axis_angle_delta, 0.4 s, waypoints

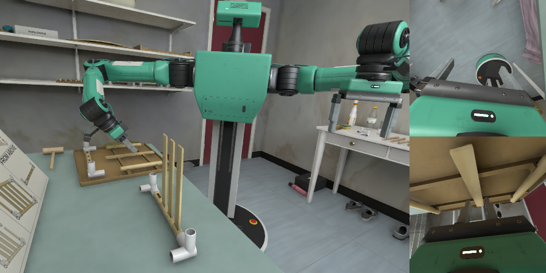R 332 -359 41, -44 45 -77, -72 -69 0, 32. L 523 355 236, 0 0 -100, 0 -100 0, 110. Base. Camera 1106 66 327, -96 -16 -25, -18 98 7

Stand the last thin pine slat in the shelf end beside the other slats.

right position: 0.0 0.0 -1.7
base: 0.0 0.0 0.0
